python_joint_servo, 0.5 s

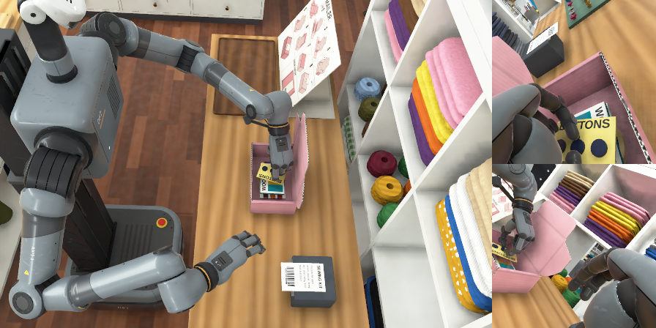R joints -18 40 23 132 86 -59 -33, 474 -303 985, 38 33 -86, 65 56 51, 59, tips 17 9 124, 27 85 125, 6 85 124, -16 85 121. L joints 42 33 -43 95 68 -67 -25, 579 12 873, 1 -1 -100, -25 97 -1, 4, tips 17 -32 108, 25 -59 109, 6 -45 63, -14 -43 57. Torso joints 655. Base. Camera 439 -703 1991, 4 55 -83, 100 1 5
right.servo_j([-0.317, 0.705, 0.401, 2.305, 1.508, -1.024, -0.579])
right.gripper.move(0.059)
right.move_thumb(0.017, 0.009, 0.124)
right.move_index(0.027, 0.085, 0.125)
right.move_middle(0.006, 0.085, 0.124)
right.move_ring(-0.016, 0.085, 0.121)
left.servo_j([0.739, 0.572, -0.754, 1.654, 1.193, -1.166, -0.441])
left.gripper.move(0.004)
left.move_thumb(0.017, -0.032, 0.108)
left.move_index(0.025, -0.059, 0.109)
left.move_middle(0.006, -0.045, 0.063)
left.move_ring(-0.014, -0.043, 0.057)
torso.move(0.655)
base.move(0.000, 0.000, 0.000)

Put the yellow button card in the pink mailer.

right.servo_j([-0.317, 0.705, 0.401, 2.304, 1.509, -1.024, -0.580])
right.gripper.move(0.060)
right.move_thumb(0.017, 0.008, 0.124)
right.move_ring(-0.016, 0.084, 0.121)
left.servo_j([0.721, 0.558, -0.771, 1.622, 1.180, -1.132, -0.469])
left.gripper.move(0.006)
left.move_thumb(0.017, -0.030, 0.108)
left.move_index(0.025, -0.061, 0.109)
left.move_ring(-0.013, -0.043, 0.057)
